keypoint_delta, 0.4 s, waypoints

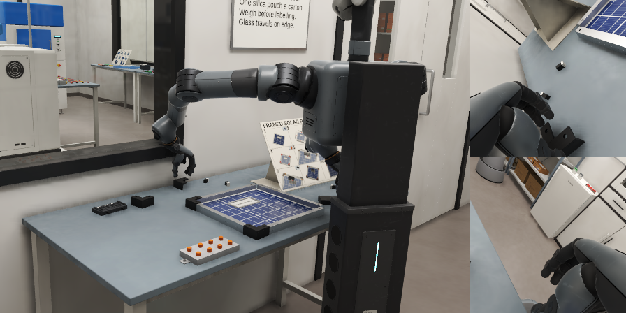R 426 546 1670, 0 100 1, 95 0 -32, 39, tips 17 19 124, 26 75 125, 6 74 125, -13 40 66. L -188 552 1911, -11 99 12, -73 0 -68, 45, tips 17 -16 124, 26 -78 125, 6 -77 125, -13 -40 67. Base. Camera 620, 1 24 97, 100 -4 0

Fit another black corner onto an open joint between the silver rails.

R500499500496501502504501499t500500500i500500500m500500500r500500500 L500511500496500498502500505t500501500i500500500r500500500 B500500500
